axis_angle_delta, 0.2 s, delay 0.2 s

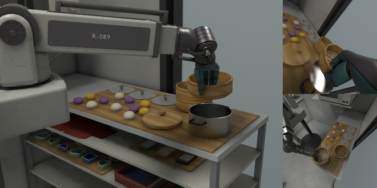R 625 -83 179, 8 4 -100, 80 60 9, 0, tips 18 39 121, 24 56 122, 5 52 122, -13 51 118, -27 54 107. Base. Camera -195 -826 523, 57 76 -31, 79 -61 -2

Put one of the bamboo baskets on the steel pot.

position: -1.2 -2.6 -3.2; rotation: -0.33 0.48 0.81 1.1; thumb: -0.4 3.3 -1.9; index: -0.4 -1.2 -0.4; middle: 0.0 -0.7 -0.3; ring: 0.1 -0.3 -0.1; little: 0.0 -0.1 0.0
base: 0.0 0.0 0.0
